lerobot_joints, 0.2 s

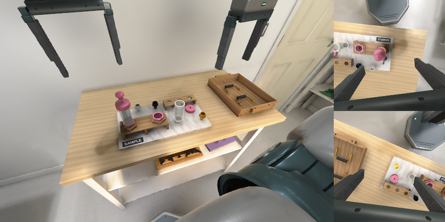R joints 6 120 17 115 -53 96 -150, 381 -465 1201, 0 0 -100, 0 100 0, 128. L joints 125 9 -91 84 -56 98 -102, 520 -49 1230, 0 0 -100, 0 100 0, 128. Torso joints 664. Base. Camera 124 -45 1392, 61 -37 -70, -52 -86 0
{"right_j1.pos": 6.5, "right_j2.pos": 120.2, "right_j3.pos": 16.6, "right_j4.pos": 114.7, "right_j5.pos": -52.8, "right_j6.pos": 96.4, "right_j7.pos": -150.3, "right_grip.pos": 100, "left_j1.pos": 125.3, "left_j2.pos": 8.6, "left_j3.pos": -90.5, "left_j4.pos": 84.1, "left_j5.pos": -55.7, "left_j6.pos": 97.9, "left_j7.pos": -102.1, "left_grip.pos": 100, "t1.pos": 663.8, "forward.pos": 0.0, "left.pos": 0.0, "turn_left.pos": 0.0}

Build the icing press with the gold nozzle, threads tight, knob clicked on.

{"right_j1.pos": 3.5, "right_j2.pos": 117.8, "right_j3.pos": 15.0, "right_j4.pos": 120.1, "right_j5.pos": -56.8, "right_j6.pos": 90.9, "right_j7.pos": -146.3, "right_grip.pos": 100, "left_j1.pos": 125.3, "left_j2.pos": 8.5, "left_j3.pos": -90.5, "left_j4.pos": 84.0, "left_j5.pos": -55.7, "left_j6.pos": 97.9, "left_j7.pos": -102.2, "left_grip.pos": 100, "t1.pos": 663.7, "forward.pos": 0.0, "left.pos": 0.0, "turn_left.pos": 0.0}
